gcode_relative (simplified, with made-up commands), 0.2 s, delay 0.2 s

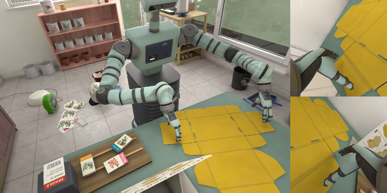R 568 -168 831, -11 1 -99, 99 -7 -11, 81, tips 13 -10 103, 18 89 104, 3 90 105. L 680 249 844, -10 3 -99, -94 32 11, 81, tips 13 10 103, 18 -89 104, 3 -89 105. Base. Camera 1037 -469 1467, -75 28 -60, 41 91 -9

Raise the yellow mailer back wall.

T1 G91 G1 X0.1 Y-0.4 Z-0.2
T2 G91 G1 X1.7 Y-1.6 Z-0.4 A0.0 B-0.1 C-0.2 S80.6
